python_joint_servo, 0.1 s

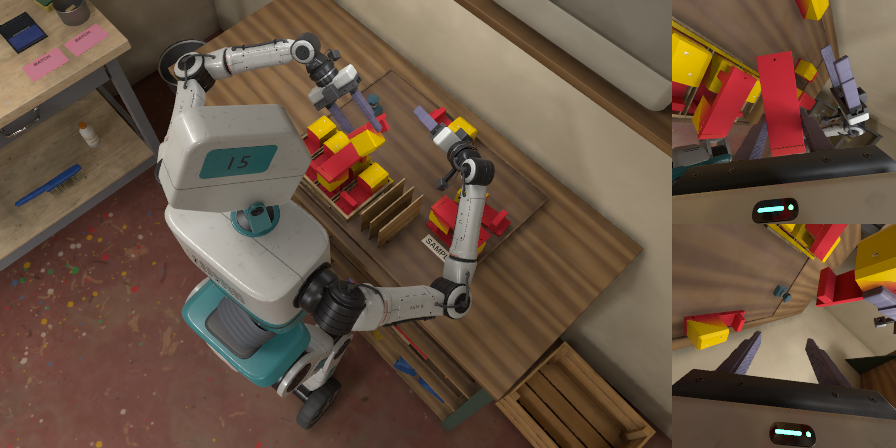R joints 51 31 -27 93 -99 66 -152, 616 -75 213, 45 79 -42, -32 58 75, 83. L joints 88 43 -72 97 120 -67 -92, 472 20 236, -1 -76 -65, 58 -53 61, 55. Torso joints 316. Base. Camera -222 -484 1458, 33 29 -90, 64 -77 -2
right.servo_j([0.883, 0.536, -0.467, 1.616, -1.730, 1.149, -2.648])
right.gripper.move(0.083)
left.servo_j([1.531, 0.745, -1.250, 1.696, 2.095, -1.165, -1.612])
left.gripper.move(0.055)
torso.move(0.316)
base.move(0.000, 0.000, 0.000)

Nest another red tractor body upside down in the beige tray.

right.servo_j([0.979, 0.512, -0.551, 1.560, -1.866, 1.211, -2.562])
left.servo_j([1.616, 0.708, -1.307, 1.732, 2.047, -1.209, -1.615])
left.gripper.move(0.045)
torso.move(0.314)
